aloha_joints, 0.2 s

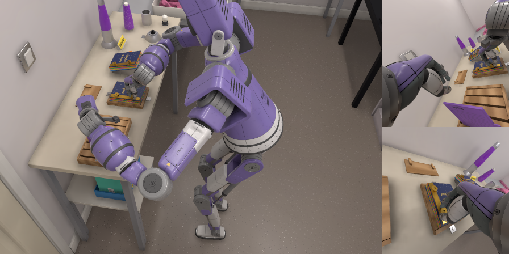R joints 75 33 -78 118 27 -115 116, 439 -123 911, 1 0 -100, 70 -71 1, 12, tips 15 32 124, 24 59 125, 6 60 125, -10 43 55. L joints 63 56 -40 107 95 -44 -28, 518 128 1056, 24 -39 -89, -47 75 -46, 13, tips 15 -33 124, 24 -61 125, 7 -61 125, -10 -40 66. Torso joints 476. Base. Camera 27 939 2012, 8 -64 -77, -99 -15 2
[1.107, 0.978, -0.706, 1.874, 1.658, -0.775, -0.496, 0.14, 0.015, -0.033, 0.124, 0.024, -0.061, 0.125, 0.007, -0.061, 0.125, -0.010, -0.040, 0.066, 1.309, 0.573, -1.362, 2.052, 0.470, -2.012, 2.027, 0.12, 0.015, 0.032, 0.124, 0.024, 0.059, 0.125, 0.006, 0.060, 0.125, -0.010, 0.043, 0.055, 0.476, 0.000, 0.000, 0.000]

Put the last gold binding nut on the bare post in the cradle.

[1.105, 0.977, -0.707, 1.873, 1.658, -0.774, -0.497, 0.14, 0.015, -0.033, 0.124, 0.024, -0.061, 0.125, 0.006, -0.060, 0.125, -0.010, -0.040, 0.066, 1.343, 0.570, -1.397, 2.038, 0.512, -2.011, 2.078, 0.00, 0.015, 0.034, 0.124, 0.024, 0.059, 0.125, 0.006, 0.059, 0.125, -0.010, 0.043, 0.056, 0.477, 0.000, 0.000, 0.000]
